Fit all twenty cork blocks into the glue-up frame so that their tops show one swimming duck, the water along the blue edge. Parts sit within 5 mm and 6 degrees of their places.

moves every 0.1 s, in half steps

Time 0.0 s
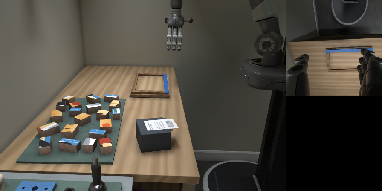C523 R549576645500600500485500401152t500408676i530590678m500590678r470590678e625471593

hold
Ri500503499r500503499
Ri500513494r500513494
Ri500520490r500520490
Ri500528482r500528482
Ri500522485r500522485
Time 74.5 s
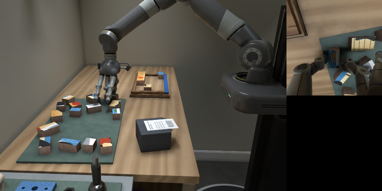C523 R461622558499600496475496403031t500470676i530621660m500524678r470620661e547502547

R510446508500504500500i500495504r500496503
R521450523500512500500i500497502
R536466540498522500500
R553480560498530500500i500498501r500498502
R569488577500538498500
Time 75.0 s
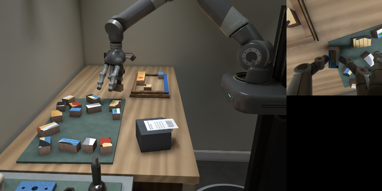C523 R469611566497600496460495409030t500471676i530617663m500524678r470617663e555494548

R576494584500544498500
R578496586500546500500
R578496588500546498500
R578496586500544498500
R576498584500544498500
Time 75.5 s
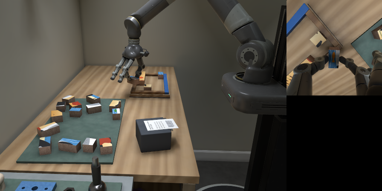C523 R491610590497600497425496434030t500471676i530616664m500524678r470616664e567488552

R576500586500544500500
R578502586500546500500
R578504586500546500500
R576502586500544500500
R576504586500544498500e527504529
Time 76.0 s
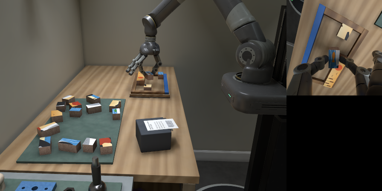C523 R510610611496600499406496467030t500471676i530616664m500524678r470616665e575487557

R570506579502540498500e523506527
R561506569502534500500e517508521
R548504552500528500500
R536502538500522500500
R523502525502514500500
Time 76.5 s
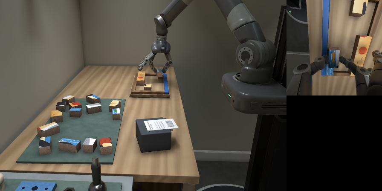C523 R526611630496600500400496500030t500471676i530616664m500524678r470616665e579489564

R511500515502506500500
R506500506
R502500502500502498500
hold
R500500498500500500500
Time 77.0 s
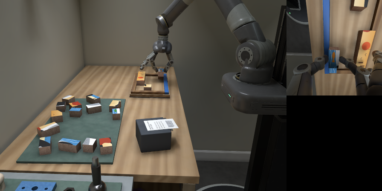C523 R529612633496600501400496506030t500471676i530616664m500524678r470616665e579489564

R500500498
hold
R498502500
R498506500
R498514500
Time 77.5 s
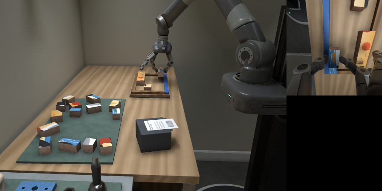C523 R529612632496600501400496506030t500471676i530616664m500524678r470616665e579490564

R500526500
R500532500
R502528500500500502500
R502522502
R504518502
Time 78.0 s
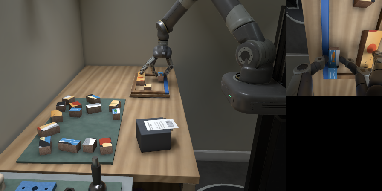C523 R529619633496600500400496506030t500471676i530616664m500524678r470616665e578492567

R502514502
R502508502
hold
hold
Rt500502499m500497499r500500499
R500502500t500501500m500499500
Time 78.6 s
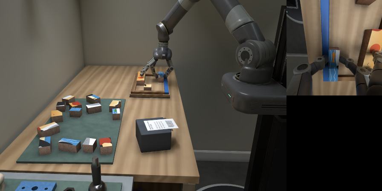C523 R529621633495600500400495506030t500471676i530616664m500524678r470616665e578493568

Rt500499500m500501500r500501500
Rt500498500m500502500r500501500
Rt500496500m500503500
Rt500495500m500504500
Rt500493500i500503498m500506500r500502498
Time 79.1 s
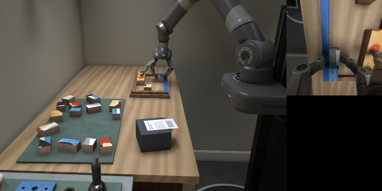C523 R529622633495600501400495506035t500469676i530616664m500528678r470616664e578493568

Rt500493500i500506496r500505496
Rt500494500i500507495r500507494
Ri500505496r500506495
Rt500496501r500503497
Rt500497501i500501498r500504497
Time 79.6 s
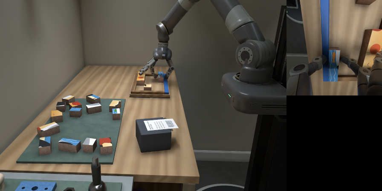C523 R529622633496600501400495506046t500463676i530623658m500532678r470622660e578493568

Rt500498501
Rt500500501i500503498
Rt500501500i500504497
R498484494t500503500i500505496
R495460488i500502498
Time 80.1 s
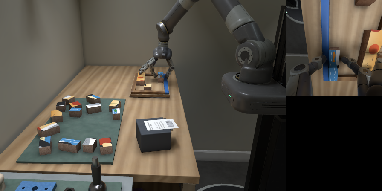C523 R529619632495600501400495506046t500463676i530625657m500532678r470625657e578493567

R485454469500498500500
R476468447
R463482422498496498500i500503497
R452490404498494498500
R449494392500494500500
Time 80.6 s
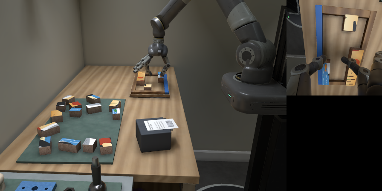C523 R521613616496600500400496503045t500464676i530622659m500532678r470625656e577485557

R447494388500496500500
R447494389500496500500
R447496389498494500500
R447498387498494500500
R449498390500496500500
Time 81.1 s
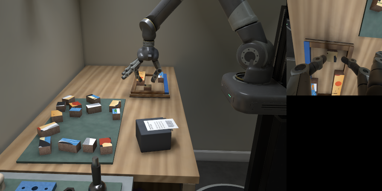C523 R507612585496600500400496498045t500464676i530623659m500532678r470625656e573480543

R449500390500496500500i500503497
R447502390498494500500
R447502390498494500500
R447504389500494500500
R449506390500494500500
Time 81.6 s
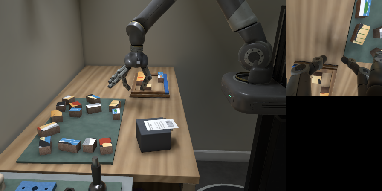C523 R491612552496600500400496493045t500464676i530622659m500532678r470625656e567479531

R449506390
R447508389498496500500
R447510389500494500500
R453510398500494502500
R460508412
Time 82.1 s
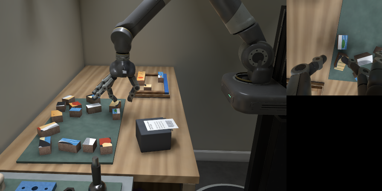C523 R477615522496600500401496489045t500464676i530622659m500532678r470625656e557483521

R469506433498496502500
R476506449
R483504467500498500500
R493502484
R496500492
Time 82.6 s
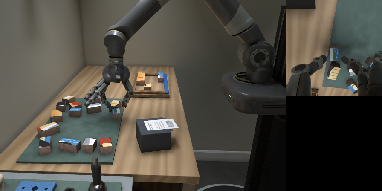C523 R472616512496600500401496487045t500464676i530622659m500532678r470625656e553486516

hold
hold
R500502502
R500514502
R500526502500500502500
R500532502
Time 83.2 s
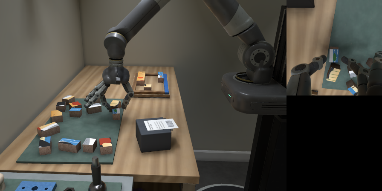C523 R472619512496600499401496487045t500464676i530622659m500532678r470625656e551487516

R502530502
R502524500
R500514500
R500506500
hold
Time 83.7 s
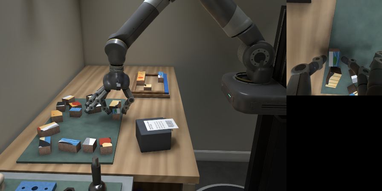C523 R472624512495600499401495487045t500464676i530622659m500532678r470625656e549490516

hold
Rt500505500i500503498m500495500
Rt500506500m500494500
Rt500506500
Rt500506500m500494500
Rt500506500m500494500
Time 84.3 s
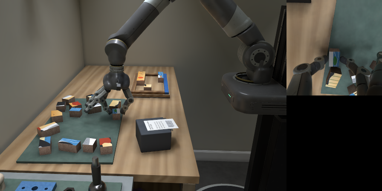C523 R472624512495600499401495487033t500470676i530624657m500526678r470625656e549490516

Rt500506500m500494500
Rt500503499i500499501m500496499r500498502
Ri500496504m500496498r500495504
R500498500i500494505r500493506
R500484500i500494505r500494505
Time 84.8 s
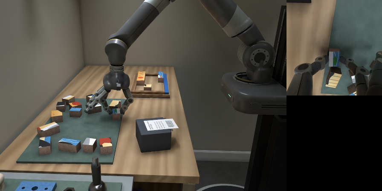C523 R472624512495600499401495487030t500472676i530622660m500525678r470621660e549490516

R502466502i500497502r500495504
R504450506500506500500i500497502
R507446516500514500500
R517456533500530500500
R530474551500546500500
